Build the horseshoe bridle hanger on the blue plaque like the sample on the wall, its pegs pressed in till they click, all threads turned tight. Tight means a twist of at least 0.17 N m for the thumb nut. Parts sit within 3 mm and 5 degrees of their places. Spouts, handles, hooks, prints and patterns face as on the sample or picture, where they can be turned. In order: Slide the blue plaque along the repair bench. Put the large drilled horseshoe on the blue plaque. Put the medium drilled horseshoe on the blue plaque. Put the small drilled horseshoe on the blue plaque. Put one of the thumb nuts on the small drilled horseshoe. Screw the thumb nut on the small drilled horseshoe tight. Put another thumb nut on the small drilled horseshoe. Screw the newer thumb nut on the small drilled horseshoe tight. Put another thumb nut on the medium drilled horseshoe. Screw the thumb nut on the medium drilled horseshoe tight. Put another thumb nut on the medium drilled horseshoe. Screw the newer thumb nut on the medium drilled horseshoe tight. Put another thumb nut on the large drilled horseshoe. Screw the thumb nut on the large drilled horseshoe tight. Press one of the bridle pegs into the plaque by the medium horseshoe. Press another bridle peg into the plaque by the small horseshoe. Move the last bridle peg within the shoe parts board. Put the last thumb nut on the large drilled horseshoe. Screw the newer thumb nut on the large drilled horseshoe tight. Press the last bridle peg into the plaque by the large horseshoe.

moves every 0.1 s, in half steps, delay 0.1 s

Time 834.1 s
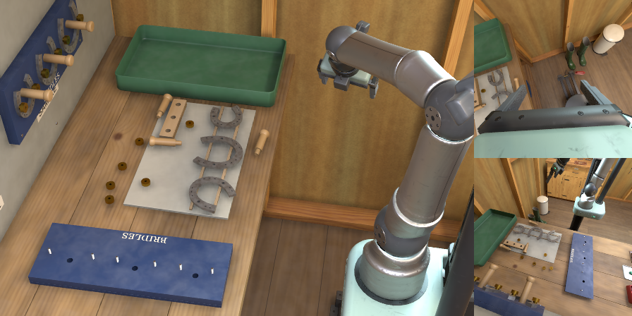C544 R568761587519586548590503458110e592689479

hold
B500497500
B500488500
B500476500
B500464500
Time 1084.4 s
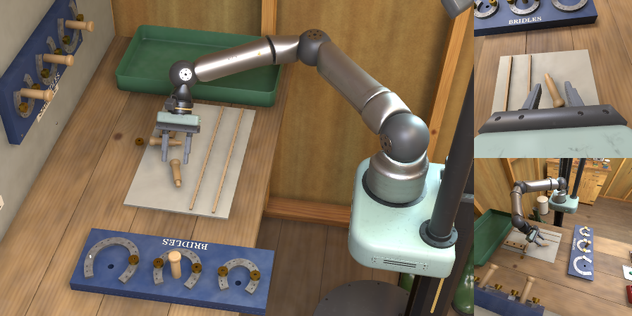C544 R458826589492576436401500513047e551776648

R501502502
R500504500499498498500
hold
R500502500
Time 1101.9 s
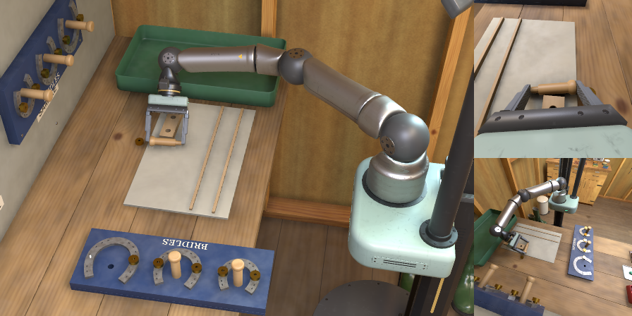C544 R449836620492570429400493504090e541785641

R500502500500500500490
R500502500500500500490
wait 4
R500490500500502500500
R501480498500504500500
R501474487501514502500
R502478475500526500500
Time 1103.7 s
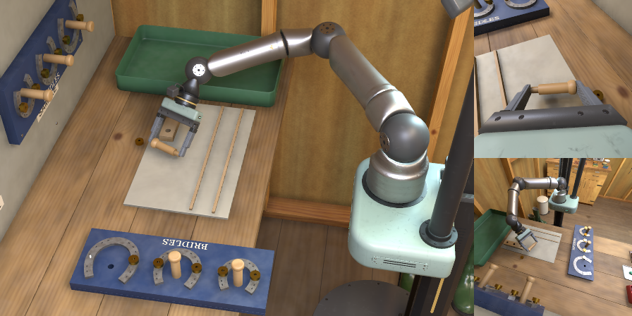C544 R451831606456570444418494556090e564768653

R505498472500534500500
R505500472500534500500
R505500470500536500500
R506500469500536500500
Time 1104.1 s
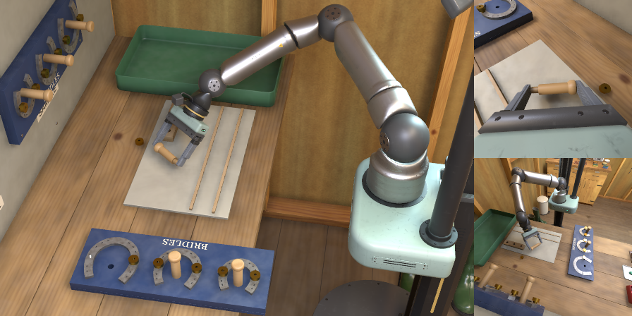C544 R452831598441570460439494579090e563748647

R507502471500534500500
R507502473499534498500
R507500473499536498500
R506498474502536499500
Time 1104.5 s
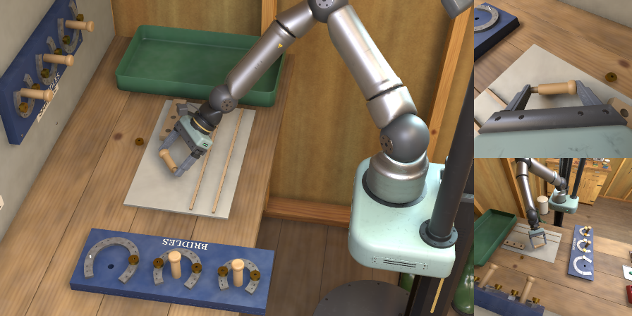C544 R454831593434571474459495591090e552722621

R506496476502536499500
R508498477502536499500e459454360
R507502480502530499500e467470374
R506506482502524499500e473484387
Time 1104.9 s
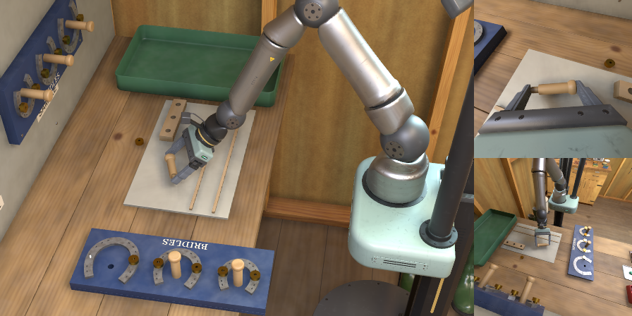C544 R456830587429570493484494599090e543711591

R507508486500522500500e476492384
R505508488500518500500e479500394
R501512489502512499500e481508418
R501516496e483512449
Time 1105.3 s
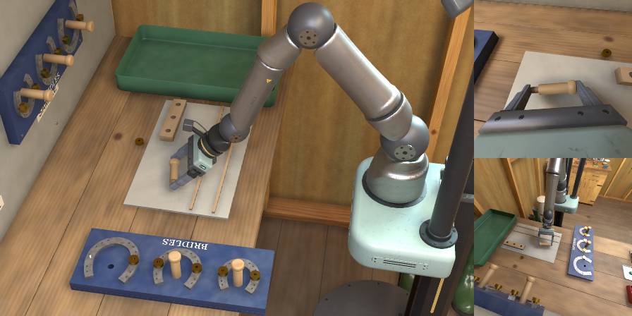C544 R457832584429570503499494600090e539711569

R499516498e487512472
R500514500e488510485
R500512500e489508488
R500508500
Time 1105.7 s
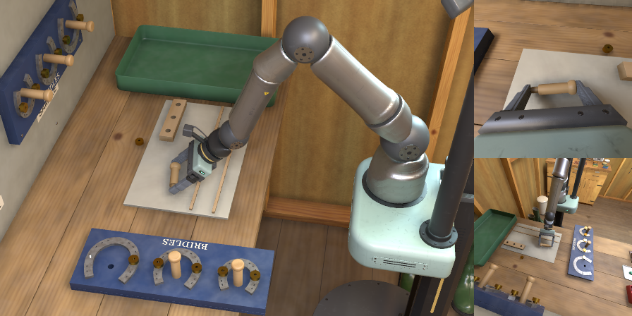C544 R457835584429570505500494600090e536713565

hold
hold
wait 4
R499500498500502500519
hold
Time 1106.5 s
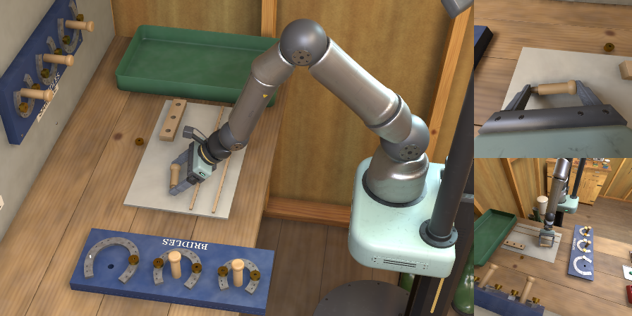C544 R457836584429570505501494600099e536713564

R500502500500500500500
hold
R500500500
hold
hold
